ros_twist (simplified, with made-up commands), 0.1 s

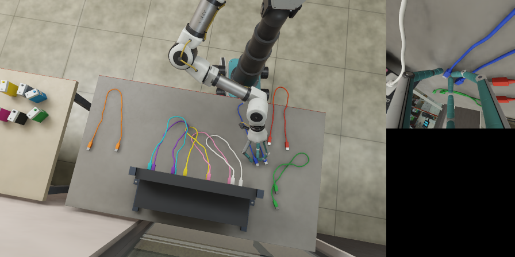R 603 -38 18, 56 19 -81, -36 93 -3, 18, tips 0 -29 200, 8 4 200, -7 4 199. Base. Camera 713 -332 1218, -20 -1 -98, -3 100 0

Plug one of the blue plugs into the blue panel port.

twist: {linear: {x: 0.002, y: 0.007, z: 0.001}, angular: {x: 0.03, y: 0.01, z: -0.02}}
gripper: {position: 0.018}
thumb: {thumb_x: 0.000, thumb_y: 0.000, thumb_z: 0.000}
index: {index_x: 0.000, index_y: 0.000, index_z: 0.000}
middle: {middle_x: 0.000, middle_y: 0.000, middle_z: 0.000}
cmd_vel: {linear: {x: 0.000, y: 0.000}, angular: {z: 0.00}}
